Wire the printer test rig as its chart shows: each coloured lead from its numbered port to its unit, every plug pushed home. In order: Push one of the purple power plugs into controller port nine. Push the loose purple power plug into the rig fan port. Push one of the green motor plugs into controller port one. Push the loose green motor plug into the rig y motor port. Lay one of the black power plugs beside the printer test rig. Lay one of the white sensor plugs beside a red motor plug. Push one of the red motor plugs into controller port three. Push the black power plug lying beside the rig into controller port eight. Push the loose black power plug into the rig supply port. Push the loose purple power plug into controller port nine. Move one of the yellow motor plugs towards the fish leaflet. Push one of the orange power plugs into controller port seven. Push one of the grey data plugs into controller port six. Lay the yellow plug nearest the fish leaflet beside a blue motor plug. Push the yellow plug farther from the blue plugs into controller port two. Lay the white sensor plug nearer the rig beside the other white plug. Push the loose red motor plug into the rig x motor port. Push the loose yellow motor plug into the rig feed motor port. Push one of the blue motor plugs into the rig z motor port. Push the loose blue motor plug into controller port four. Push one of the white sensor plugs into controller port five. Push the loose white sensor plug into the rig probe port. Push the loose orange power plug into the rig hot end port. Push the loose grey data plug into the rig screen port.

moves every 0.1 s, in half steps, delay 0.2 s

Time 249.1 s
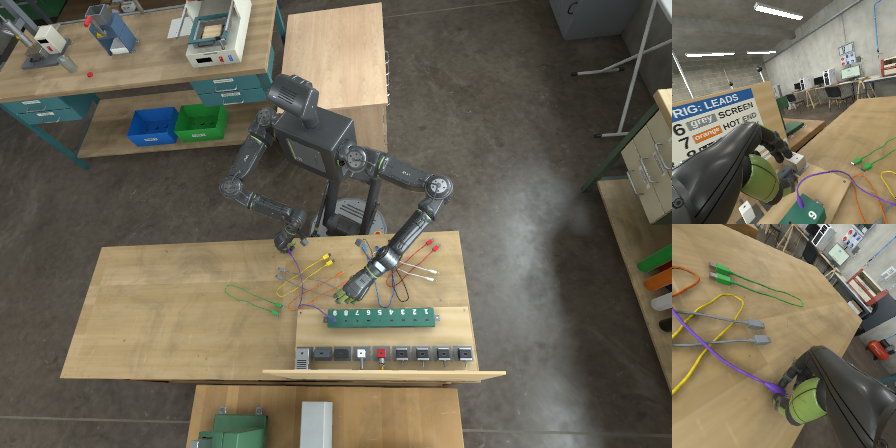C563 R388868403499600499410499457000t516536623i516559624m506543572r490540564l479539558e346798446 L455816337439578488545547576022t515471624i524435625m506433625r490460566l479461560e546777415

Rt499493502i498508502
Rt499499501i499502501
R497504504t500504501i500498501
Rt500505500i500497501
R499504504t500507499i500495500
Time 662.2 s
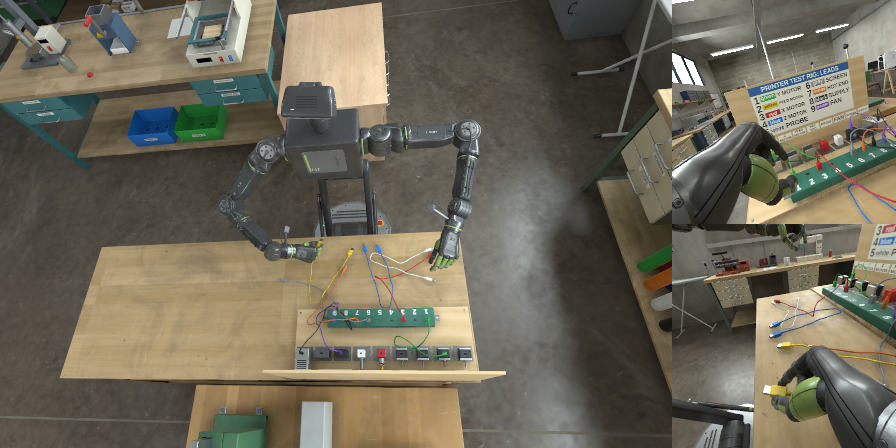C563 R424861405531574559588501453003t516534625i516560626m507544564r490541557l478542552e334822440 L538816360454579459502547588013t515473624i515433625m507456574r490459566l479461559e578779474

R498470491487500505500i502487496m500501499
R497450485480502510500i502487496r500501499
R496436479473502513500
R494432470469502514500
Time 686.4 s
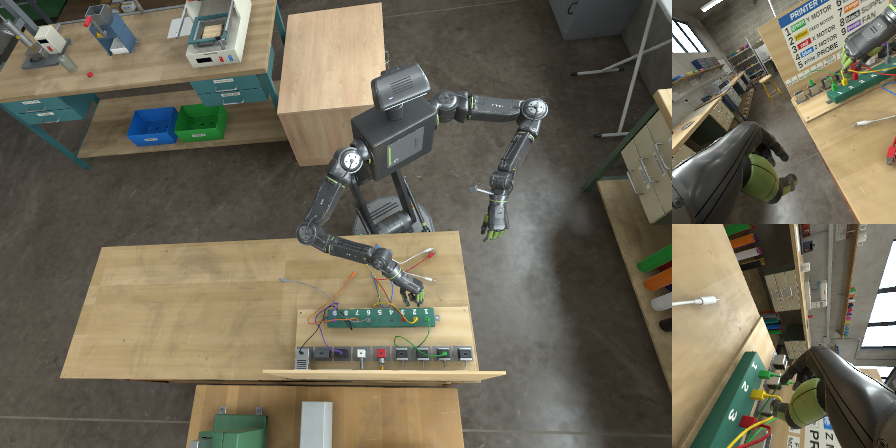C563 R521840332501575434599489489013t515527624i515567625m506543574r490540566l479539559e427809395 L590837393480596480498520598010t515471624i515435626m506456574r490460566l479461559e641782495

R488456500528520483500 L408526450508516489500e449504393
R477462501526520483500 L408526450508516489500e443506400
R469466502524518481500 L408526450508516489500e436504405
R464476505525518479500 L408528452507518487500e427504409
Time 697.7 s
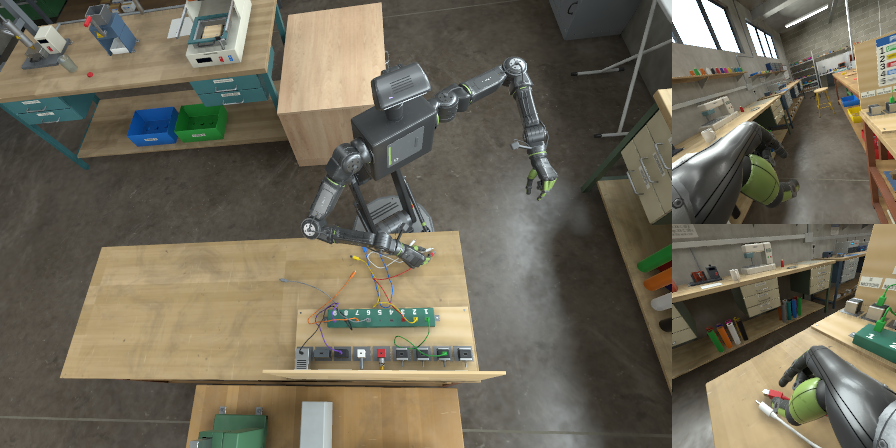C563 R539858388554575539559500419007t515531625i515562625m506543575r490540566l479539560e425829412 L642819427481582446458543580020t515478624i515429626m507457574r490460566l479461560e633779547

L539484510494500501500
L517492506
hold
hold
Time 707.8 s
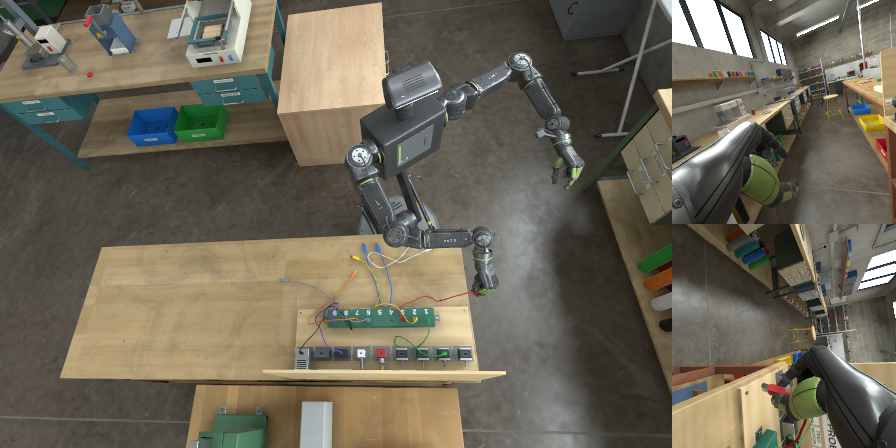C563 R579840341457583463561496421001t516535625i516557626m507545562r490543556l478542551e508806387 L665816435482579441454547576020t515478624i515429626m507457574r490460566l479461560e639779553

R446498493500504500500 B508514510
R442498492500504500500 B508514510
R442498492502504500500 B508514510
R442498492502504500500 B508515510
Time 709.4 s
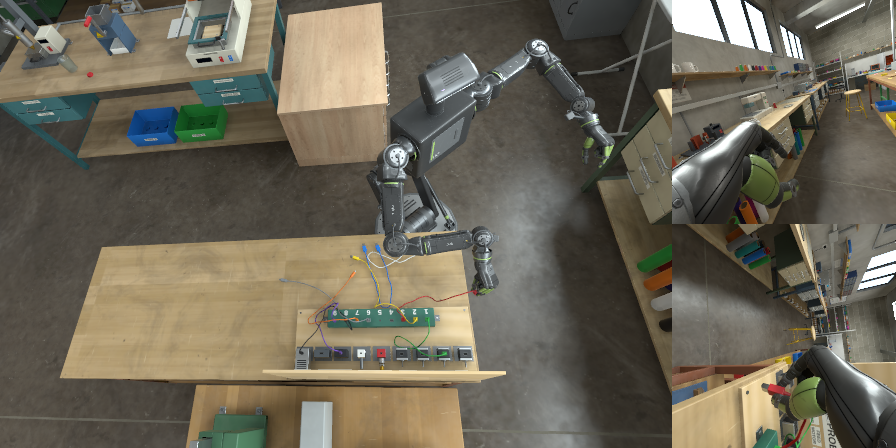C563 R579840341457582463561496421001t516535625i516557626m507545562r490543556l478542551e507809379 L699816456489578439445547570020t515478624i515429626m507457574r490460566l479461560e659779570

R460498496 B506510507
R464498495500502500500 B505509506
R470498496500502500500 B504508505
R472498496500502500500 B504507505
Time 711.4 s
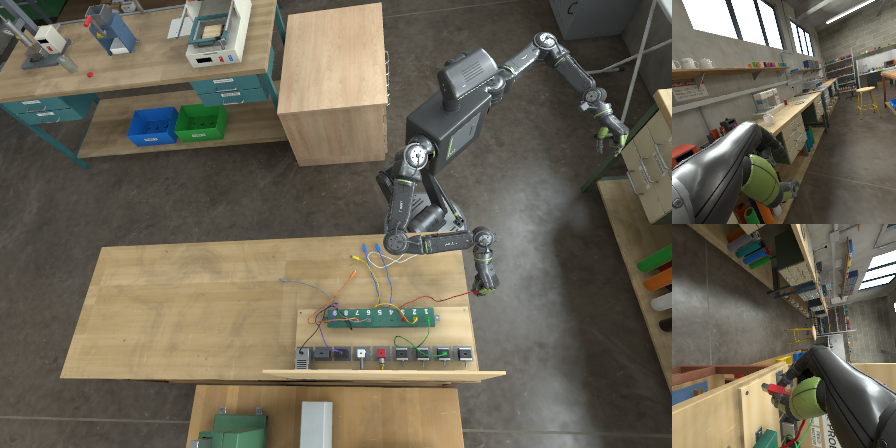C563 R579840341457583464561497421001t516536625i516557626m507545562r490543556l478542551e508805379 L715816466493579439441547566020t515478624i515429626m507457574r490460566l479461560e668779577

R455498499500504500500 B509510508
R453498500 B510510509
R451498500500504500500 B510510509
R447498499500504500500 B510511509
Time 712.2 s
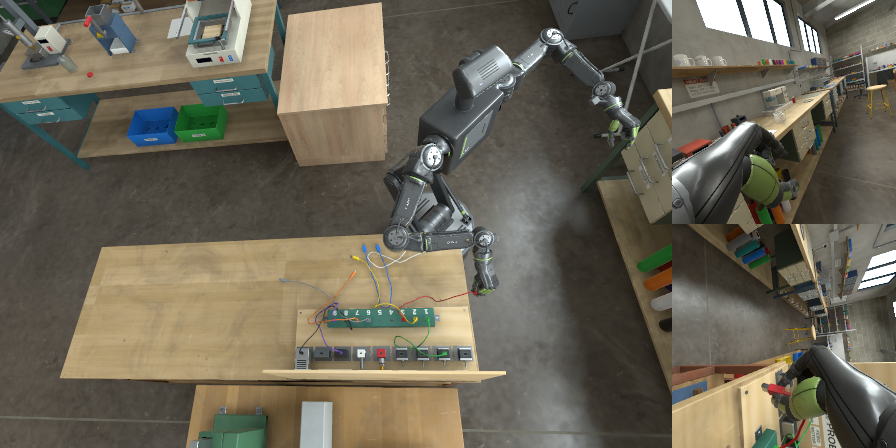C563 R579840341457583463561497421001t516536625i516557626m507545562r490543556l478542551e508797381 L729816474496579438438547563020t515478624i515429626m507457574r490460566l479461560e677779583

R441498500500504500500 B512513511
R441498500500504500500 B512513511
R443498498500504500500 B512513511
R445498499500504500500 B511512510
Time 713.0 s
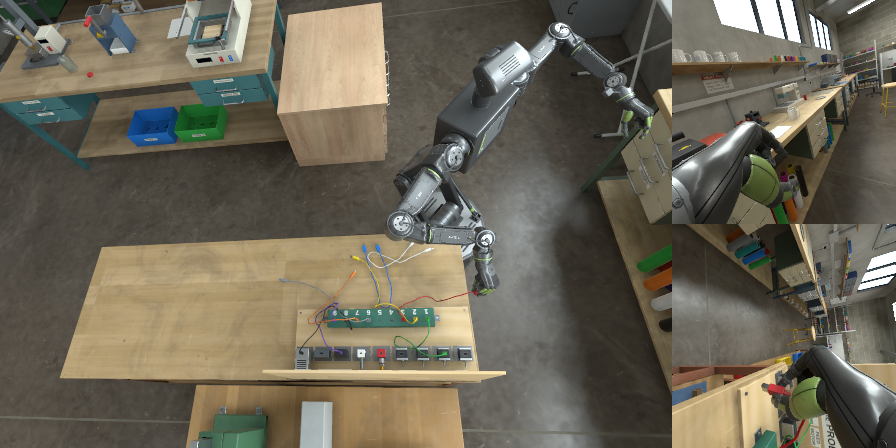C563 R579840341457583463561496421001t516536625i516557626m507545562r490543556l478542551e510782386 L743816484500579438434547559020t515478624i515429626m507457574r490460566l479461560e685779589

R451498498502504500500 B510511508
R453498500500504500500 B510510508
R457498501 B509509508
R461498500500502500500 B508509508
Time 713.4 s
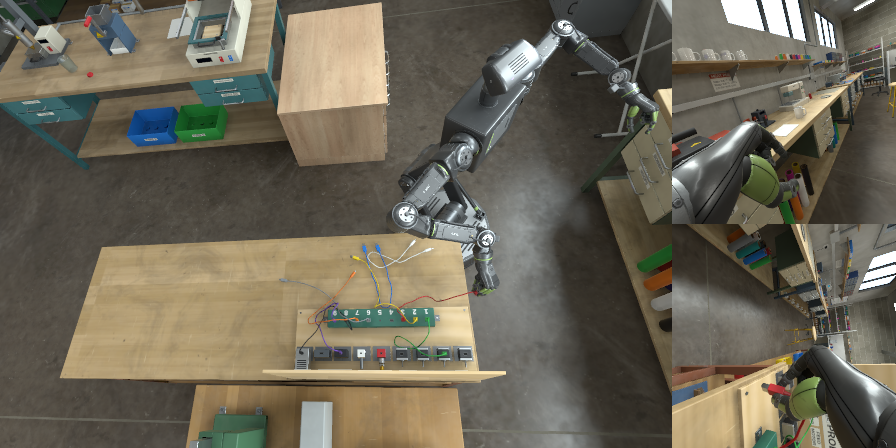C563 R579840341457583464561497421001t516536625i516557626m507545562r490543556l478542551e514771390 L751816489502579438433547557020t515478624i515429626m507457574r490460566l479461560e689779593

R464498499500504500500 B507508507
R465498499 B506507506
R469498500500502500500e486484518 B506506505
R473498501500502500500 B505505504
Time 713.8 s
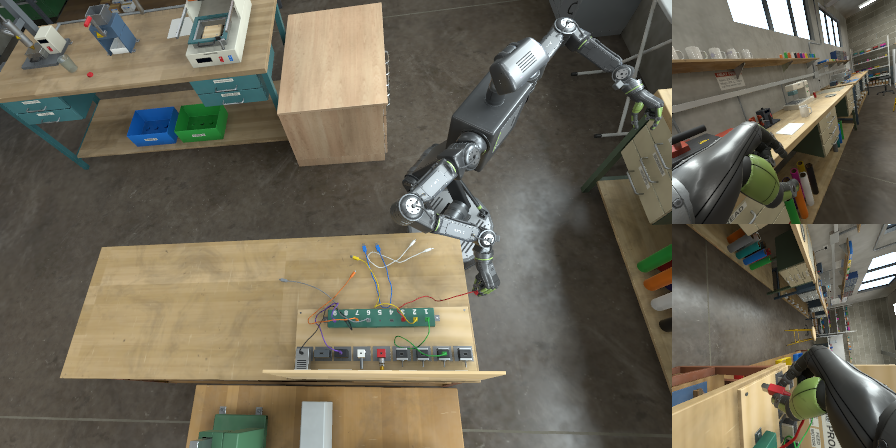C563 R580840341457583463561497421001t516536625i516557626m507545562r490543556l478542551e518764393 L756816493503579438431547556020t515478624i515429626m507457574r490460566l479461560e692779596

R480498500 B504504504
R484500499 B504504503
R486500499 B503503502
R492498500
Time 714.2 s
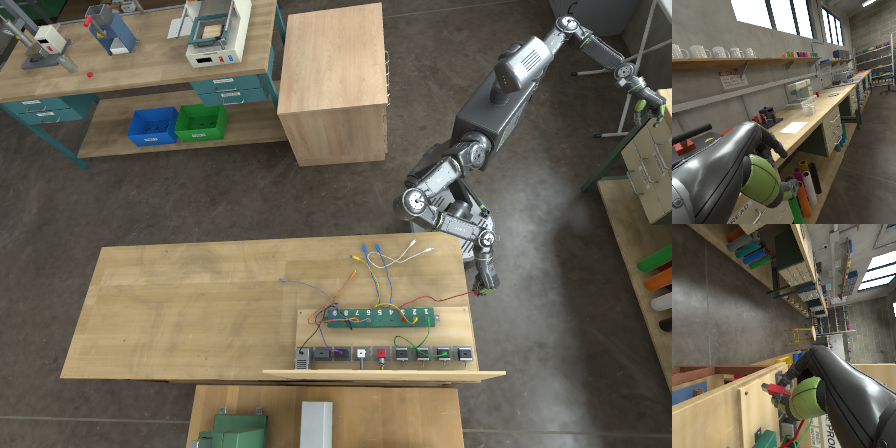C563 R580840341457583463562497421001t516536625i516557626m507545562r490543556l478542551e520762395 L759816496504579438431547555020t515478624i515429626m507457574r490460566l479461560e694779597

R496498501 B500501501
hold
hold
hold
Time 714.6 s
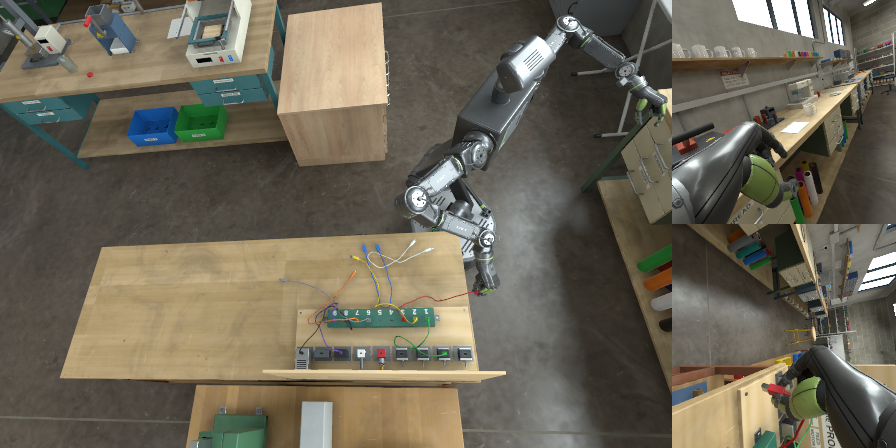C563 R580840341457583463562497421001t516536625i516557626m507545562r490543556l478542551e521761395 L760816496504579438430547555020t515478624i515429626m507457574r490460566l479461560e694779597

hold
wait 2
R496494481500506502500
R491490455497514504500
R486488428494522507500
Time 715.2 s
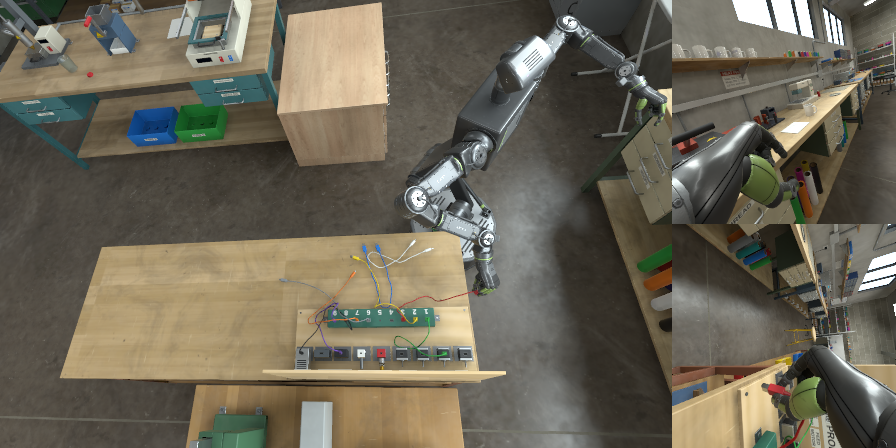C563 R579840340457583463561497421001t516536625i516557626m507545562r490543556l478542551e521762395 L760816496504579438430547555020t515478624i515429626m507457574r490460566l479461560e694779597

R482484408494526509500
R480482398496528509500t502512496i502488496
R479480396494530509500t502514495i502486495
R476484397494530509500t502517494i503484494
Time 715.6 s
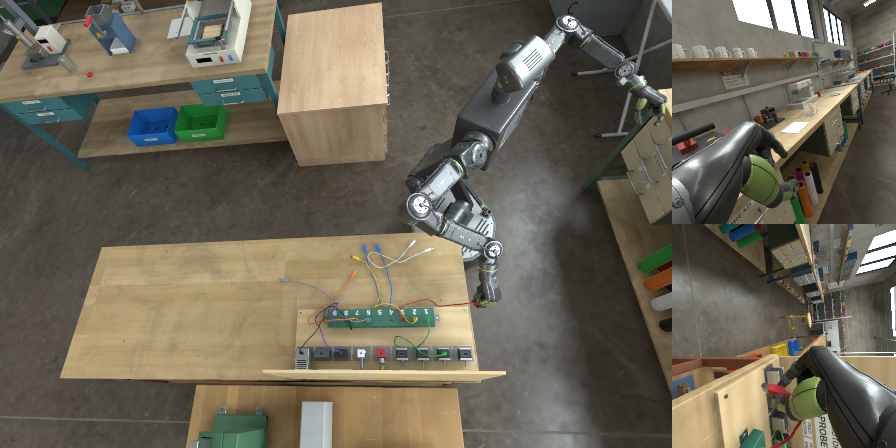C563 R576838327449579468550497413001t516536625i516557626m507545562r490543556l478542551e524768390 L760816496504579438430547555020t515478624i515429626m507457574r490460566l479461560e694779597

R474490399496528511500t501519493i503481492
R472498398496528511500t501521492i503479491
R473506403496530511500t501523491i504477490
R479524426496530511500i501477489
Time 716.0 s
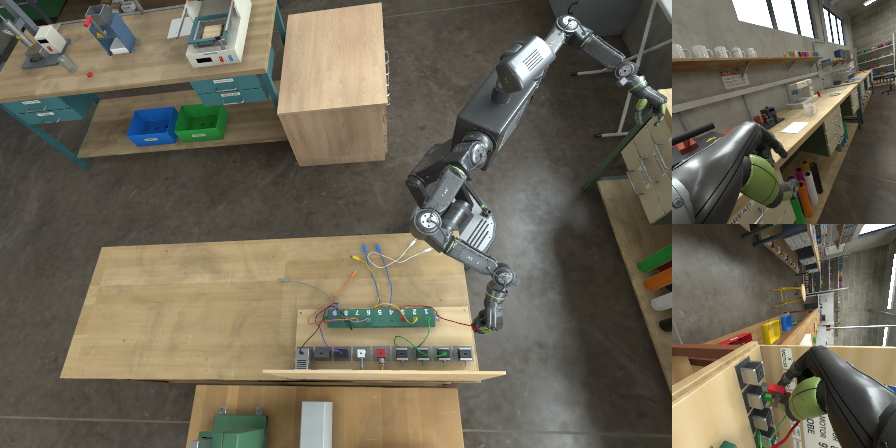C563 R571835305437575479530498405000t517536625i516557626m507545562r490543556l478542551e533781382 L760816496504579438430547555020t515478624i515429626m507457574r490460566l479461560e694779597

R487540454496526511500t506522491i495477488
R494540480496516507500t509522491i500477489
R499528496497504504500t510523491i502478490
R498514502t507520492i502482492
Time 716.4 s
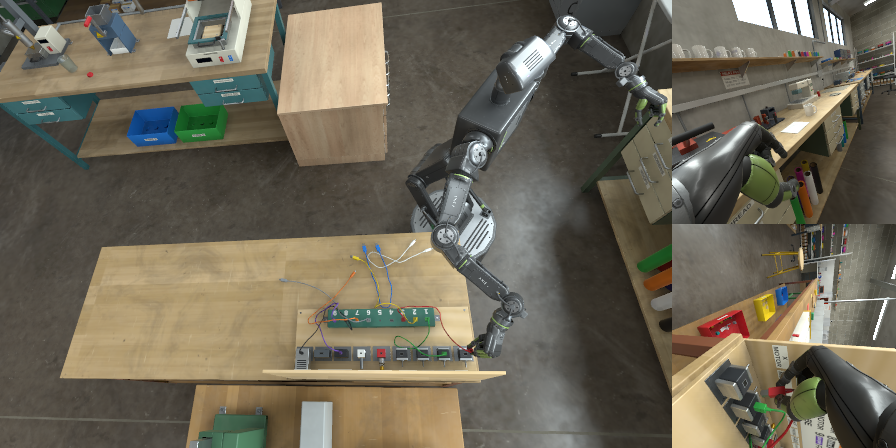C563 R567840289429570493508499400000t512537624i518557625m507545562r490543556l478542551e550795376 L760816496504579438430547555020t515478624i515429626m507457574r490460566l479461560e694779597

Rt504513496i501488496
Rt501511496i500490496
hold
Rt499511497
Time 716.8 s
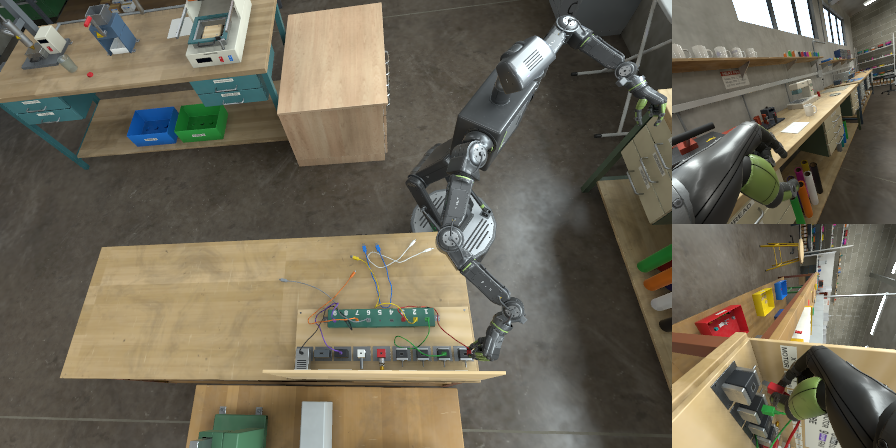C563 R566844289428569494506498400000t519536625i516557625m507545562r490543556l478542551e553798376 L760815496504579438430547555020t515478624i515429626m507457574r490460566l479461560e694779598

Rt499511497
R500496502
R501496504
hold
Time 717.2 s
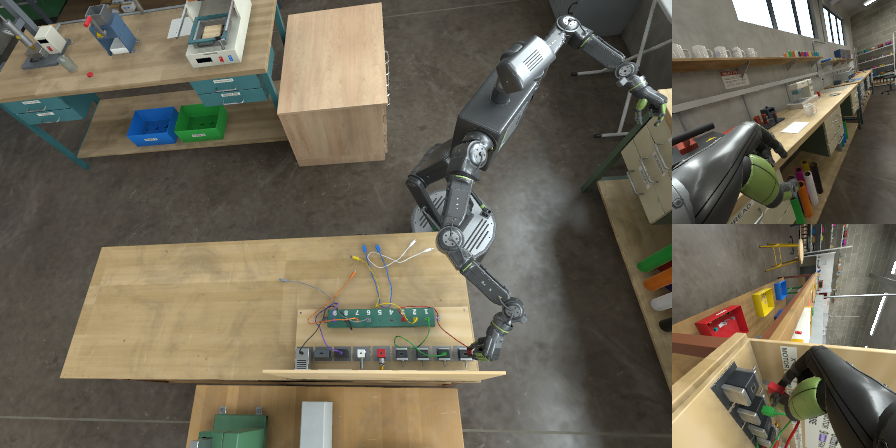C563 R567844288428569494507498400001t519535625i516557625m507545562r490543556l478542551e553798376 L760816496504579438430547555020t515478624i515429626m507457574r490460566l479461560e694779597

hold
hold
hold
R500502502508496510500t499511496
R502508502518490522500t498513495i502487495
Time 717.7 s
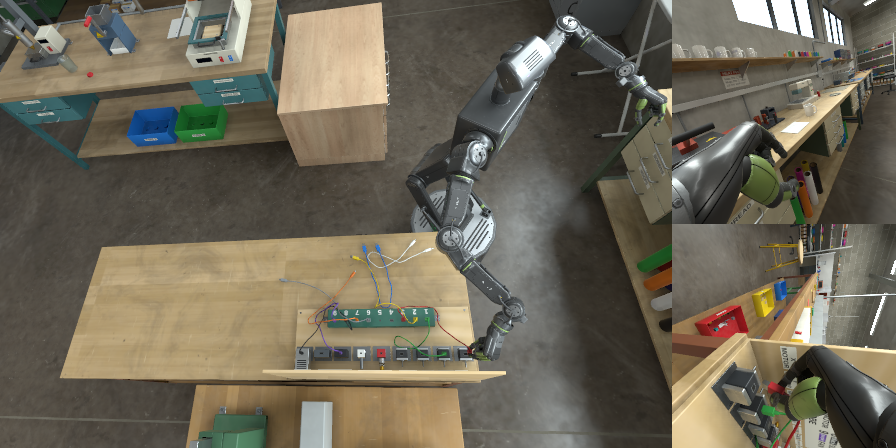C563 R567844289428569494507498400001t519535625i516557625m507545562r490543556l478542551e553798376 L760816496504579438430547555020t515478624i515429626m507457574r490460566l479461560e694779598

R503512505521488527500t498514495i502486495
R501510504519490524500
R502504502511494515500t500514496
hold
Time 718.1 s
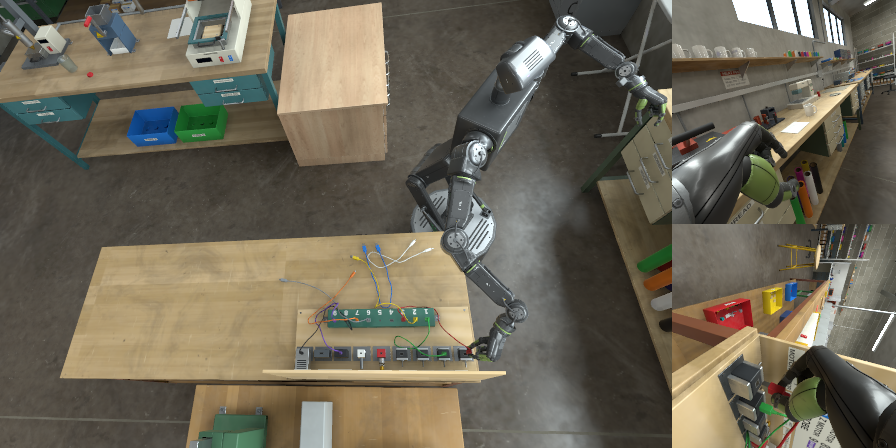C563 R567846289419558496512511401001t517536624i516557625m507545562r490543556l478542551e557799375 L760816496504579438430547555020t515478624i515429626m507457574r490460566l479461560e694779597

R497498504
hold
hold
R500498502494506489500
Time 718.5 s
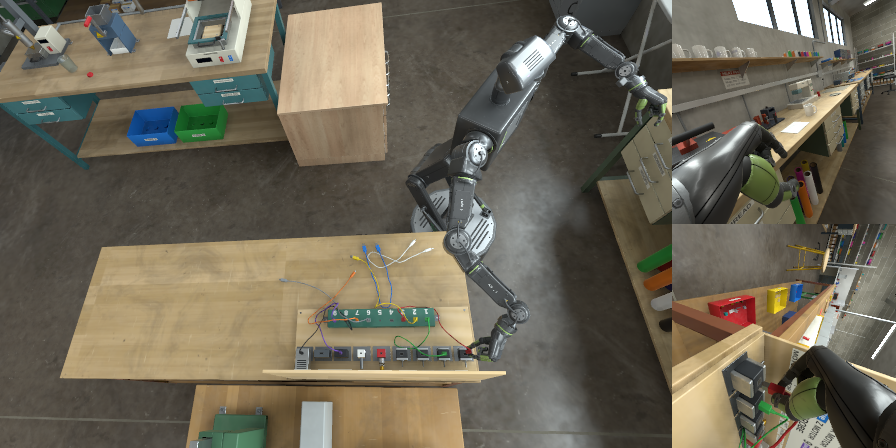C563 R567846289416555497513515402000t517536625i516557625m507545562r490543556l478542551e559800375 L760816496504579438430547555020t515478624i515429626m507457574r490460566l479461560e694779598

R501498504488510479500e484488501
R499496504491506484500
R499496504
hold
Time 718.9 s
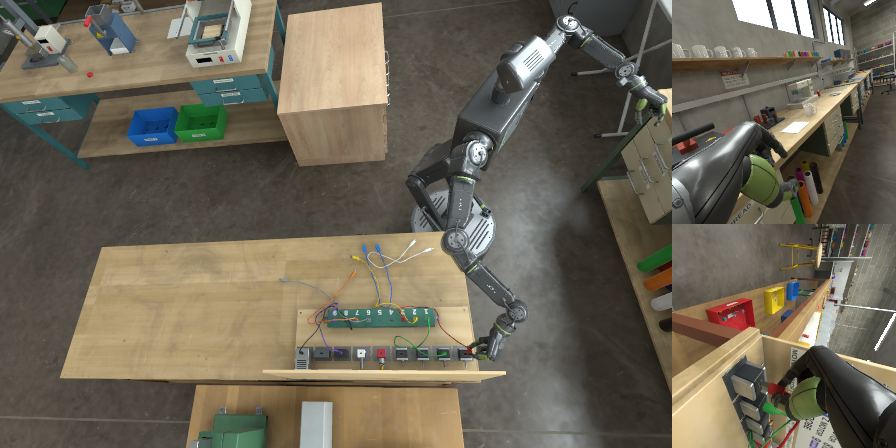C563 R567847290421562497510509401000t517536625i516557625m507545562r490543556l478542551e557799375 L760816496504579438430547555020t515478624i515429626m507457574r490460566l479461560e694779598

R500498502500502500500
hold
hold
R502498502497500504500
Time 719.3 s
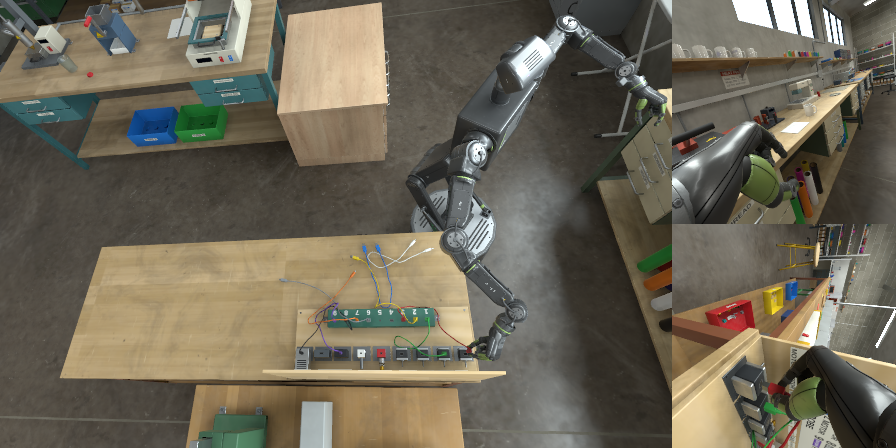C563 R568847290422563498510508401000t517536625i516557625m507545562r490543556l478542551e557799375 L760816496504579438430547555020t515478624i515429626m507457574r490460566l479461560e694779597

R504500503495502505500
R504506503495502503500
R501508504
R499510506
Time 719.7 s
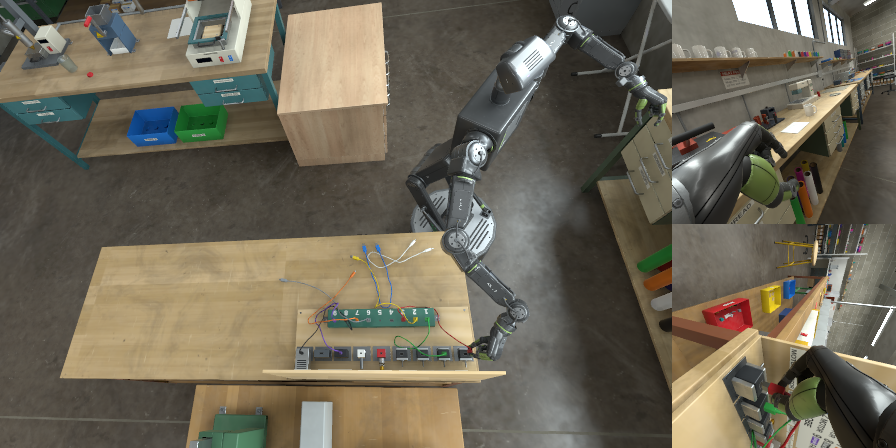C563 R568847290421561497509506401000t517536625i516557625m507545562r490543556l478542551e558799375 L760816496504579438430547555020t515478624i515429626m507457574r490460566l479461560e694779598

R498510508
hold
Rt500516494i503482493
Rt501519492i504479491
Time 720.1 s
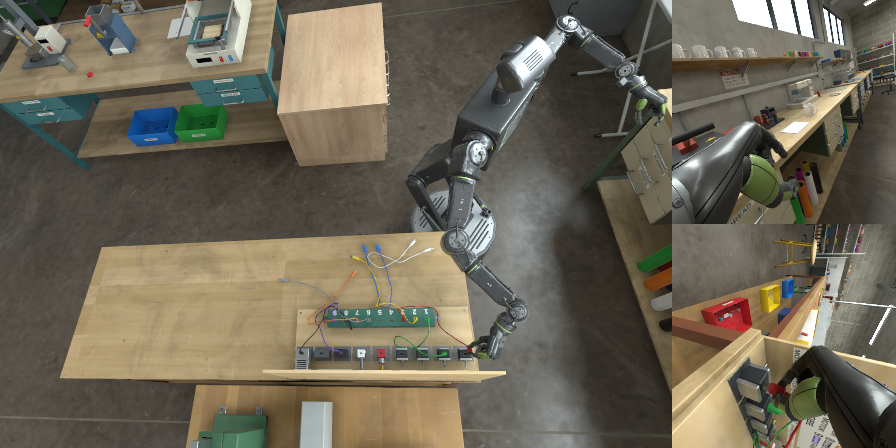C563 R568849291420561496509505401000t516536625i516558626m507545562r490543556l478542551e558800375 L760816496504579438430547555020t515478624i515429626m507457574r490460566l479461560e694779598

Rt501522491i504477489
R498504502t502526489i506473487
R499512504t502528488i505471485
R499520506i505471485
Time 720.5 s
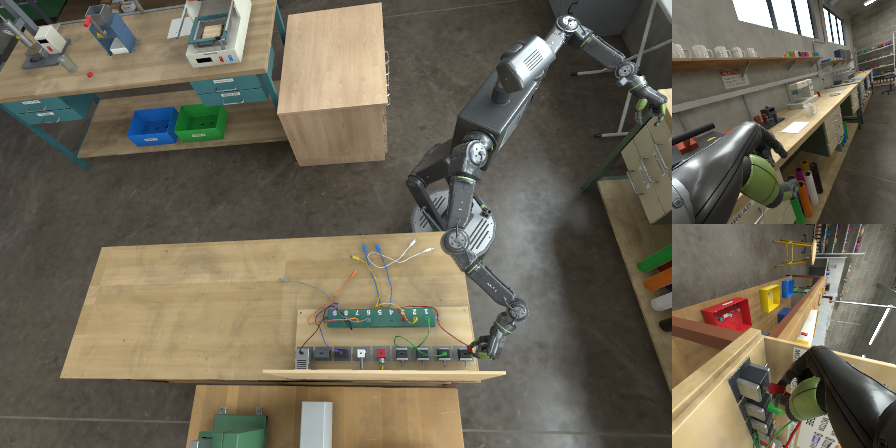C563 R568849291420560496508505400000t516536624i517557625m507545562r490543556l478542551e558800375 L760816496504579438430547555020t515478624i515429626m507457574r490460566l479461560e694779597

R497526505
R497534505t505528487
R497542505t505529487i506471486
R495544505
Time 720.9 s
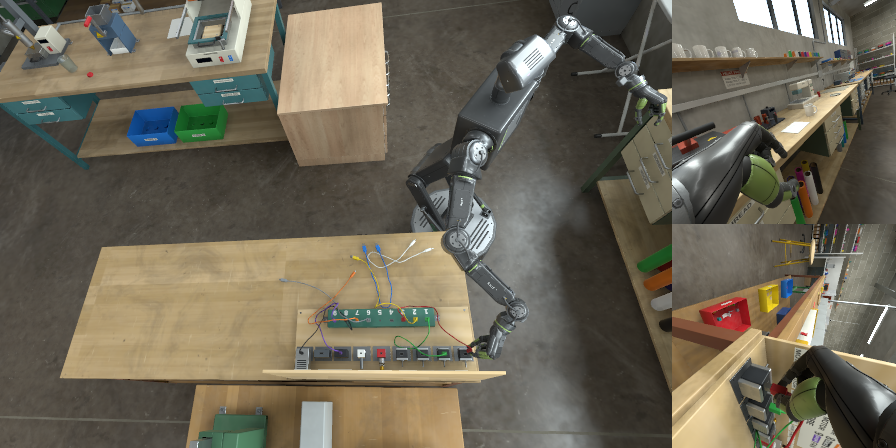C563 R568850291420560496508504400000t513537624i516558625m507545562r490543556l478542551e558801375 L760816497504578438430547554020t515478624i515429626m507457574r490460566l479461560e694779597

R494528501
R496512501
R498498502t518526489i505474487
R496484497
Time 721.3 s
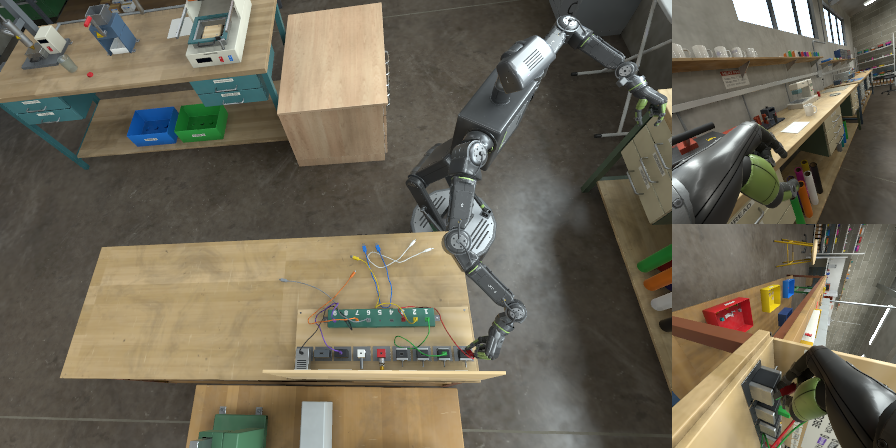C563 R569855291420560496508505400000t503540622i516555625m507545562r490543556l478542551e559803375 L760816496504579438430547555020t515478624i515429626m507457574r490460566l479461560e694779597

R497478495
R497480495t518520493i503482492
R498488500t518512497i501490496
Ri502490496
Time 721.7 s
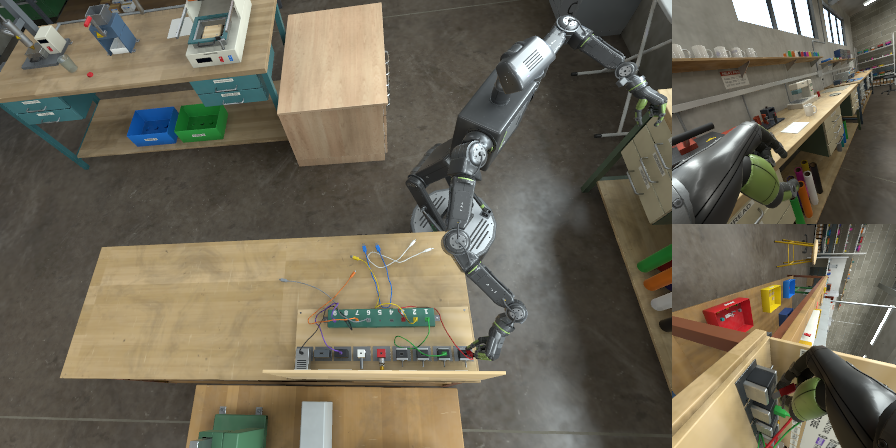C563 R568852290421561497508506401000t505538623i516555625m507545562r490543556l478542551e559801375 L760816496504579438430547555020t515478624i515429626m507457574r490460566l479461560e694779597

R500496502i502489496
Rt504515495
Rt500515495
hold
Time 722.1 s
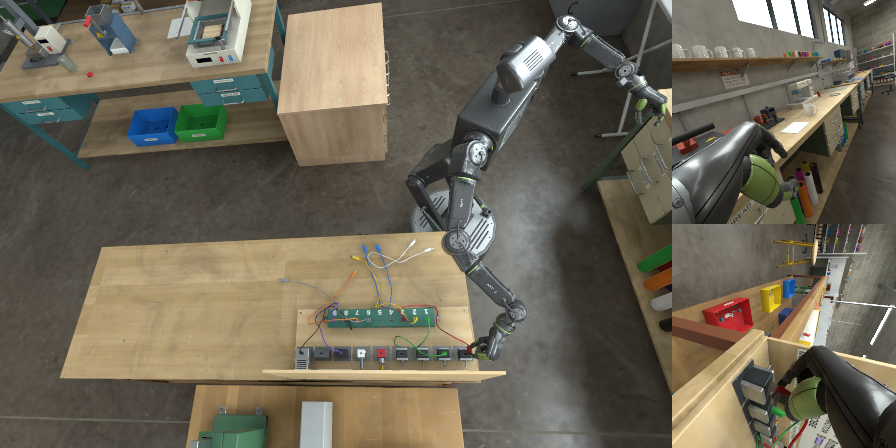C563 R568851290421561497508506401001t519536625i516558626m507545562r490543556l478542551e559801375 L760816496504579438430547555020t515478624i515429626m507457574r490460566l479461560e694779598

R500494502t499515495i502486495
R500492502
R498490502
R498490502
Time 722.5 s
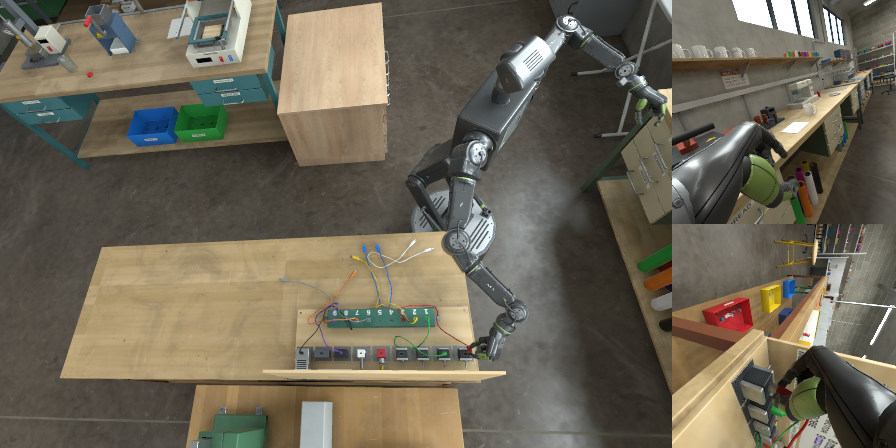C563 R568851290421561497509506401001t516536624i516558626m507545562r490543556l478542551e559801375 L760816496504579438430547555020t515478624i515429626m507457574r490460566l479461560e694779598

hold
hold
Rt501514495
hold
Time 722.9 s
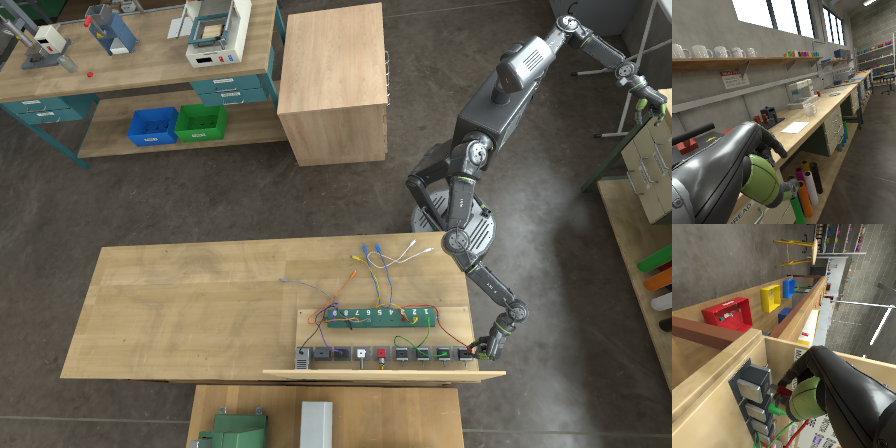C563 R568850290421561497508506401000t515536624i516558626m507545562r490543556l478542551e558801375 L760816496504579438430547555020t515478624i515429626m507457574r490460566l479461560e694779598

hold
hold
hold
hold
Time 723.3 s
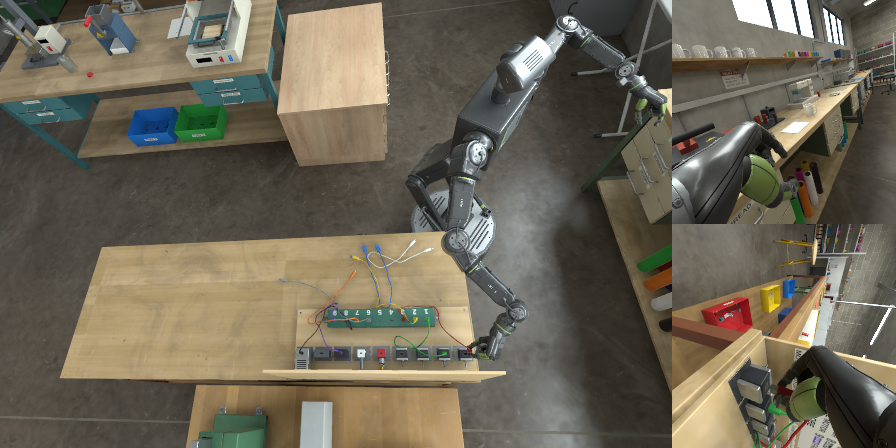C563 R568850290421561497508506401000t514536624i516558626m507545562r490543556l478542551e558801375 L760816496504579438430547555020t515478624i515429626m507457574r490460566l479461560e694779598

R498500500502502502500t501514495
R494504499
R492506498503504505500
R492506498503504505500
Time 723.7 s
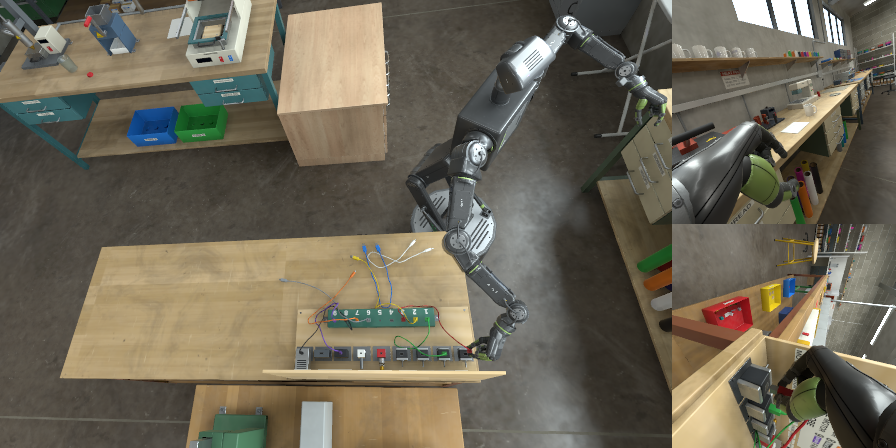C563 R568850290420560498508507401000t513536624i516558626m507545562r490543556l478542551e559801375 L760816496504579438430547555020t515478624i515429626m507457574r490460566l479461560e694779598

hold
hold
hold
hold
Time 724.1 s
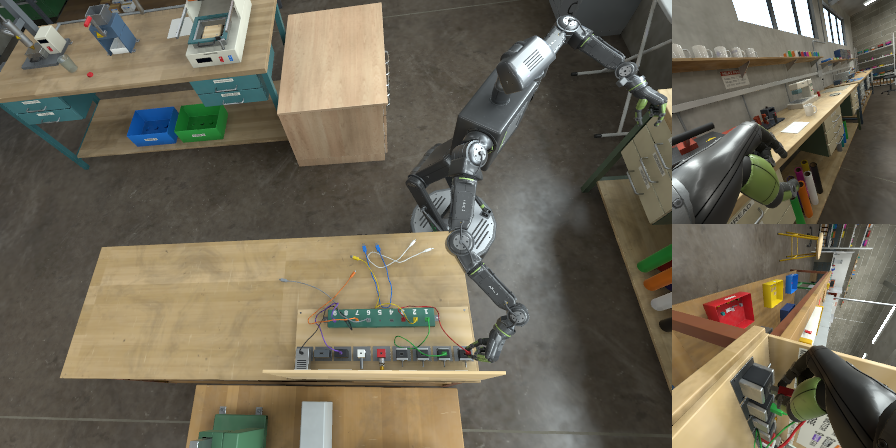C563 R567851290419558500506508401000t512537624i516558626m507545562r490543556l478542551e562802374 L760816496504579438430547555020t515478624i515429626m507457574r490460566l479461560e694779598

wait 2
R498498500494502499500
R498498500486504497500
R500500502484504497500
R499500504486502499500
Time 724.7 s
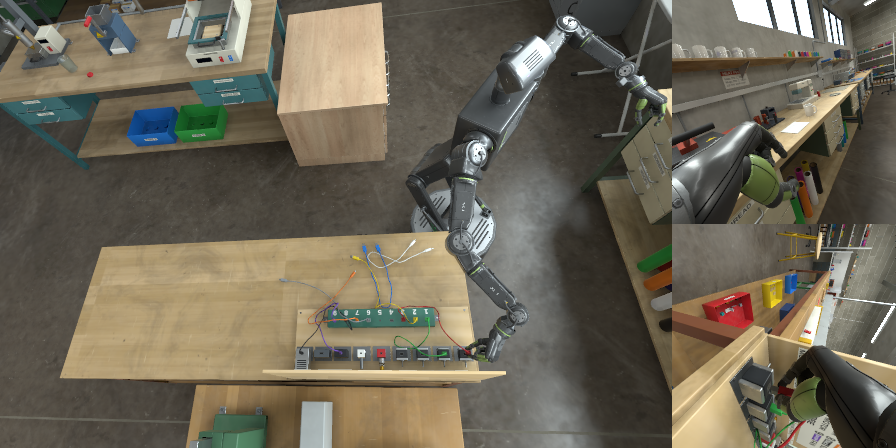C563 R567851289419558500505507400000t512537624i516558626m507545562r490543556l478542551e562802375 L760816496504579438430547555020t515478624i515429626m507457574r490460566l479461560e694779598

R500500502490502500500
hold
R500502502
R500506502
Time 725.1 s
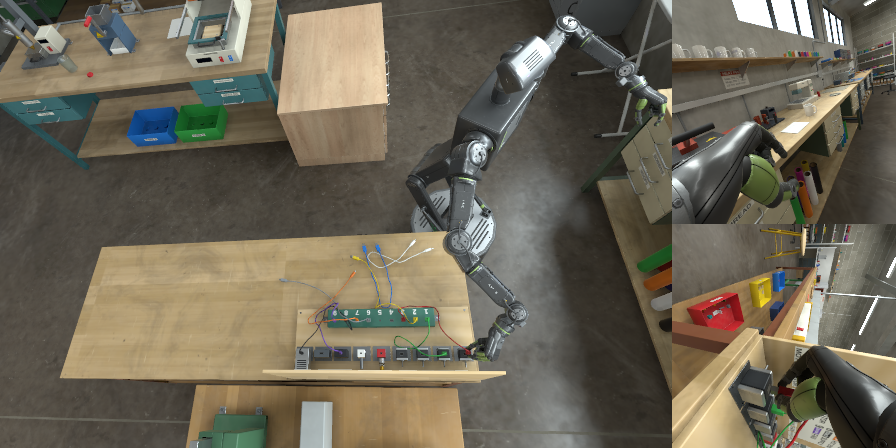C563 R567852289420559496503496400000t512537624i516558626m507545562r490543556l478542551e561803375 L760816496504579438430547555020t515478624i515429626m507457574r490460566l479461560e694779598

R499508504
R497506505
Rt503515495i503484494
R499504504t503517494i503480492
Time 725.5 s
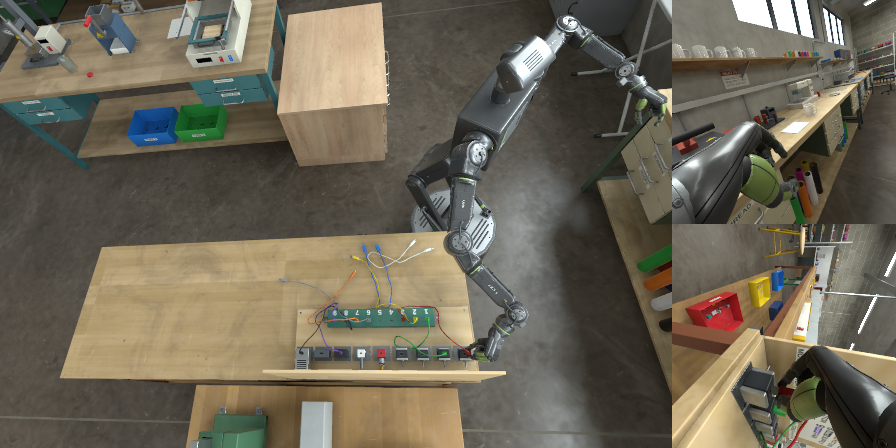C563 R567853289419559496503496400000t511537624i516558626m507545562r490543556l478542551e561804375 L760816496504579438430547555020t515478624i515429626m507457574r490460566l479461560e694779598

Rt504520492i504477490
Rt505522491i505475489
Rt505524490i505473487
R499500504t506521492i503476489
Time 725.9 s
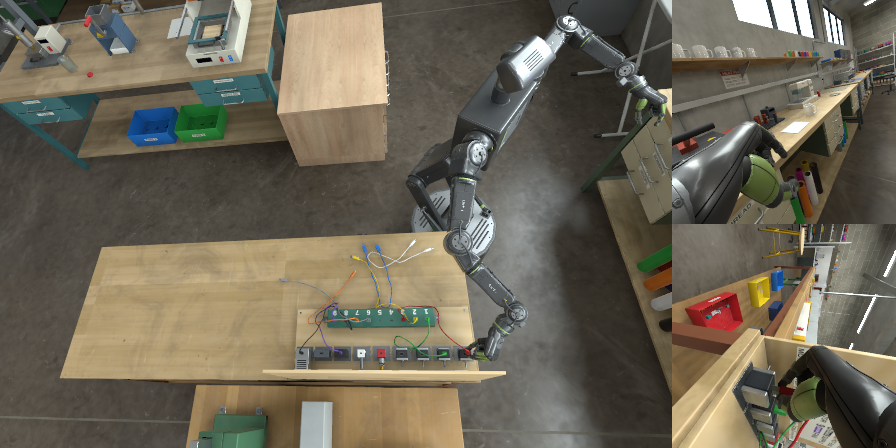C563 R567853290419559495503496400000t510538623i517558626m507545562r490543556l478542551e561804375 L760816496504579438430547555020t515478624i515429626m507457574r490460566l479461560e694779598

R500494502t507518494i503479491
R496494499t508515495i502481492
R493496496t508512497i499486495
Rt508506499i497493498
